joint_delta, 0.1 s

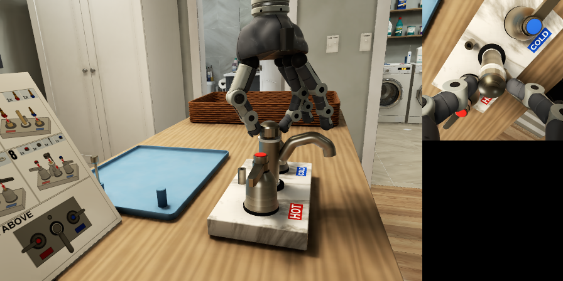R joints 7 7 12 130 -15 49 134, 459 31 998, 0 0 -100, -76 -65 0, 35, tips 0 -31 176, 30 95 176, 0 28 178, -30 94 176. Torso joints 778. Base. Camera 327 537 1117, 43 -86 -28, -90 -43 -5

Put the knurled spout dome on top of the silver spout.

R500500500500500500499505t500498500i500500500m500502500r500501500 B500500500
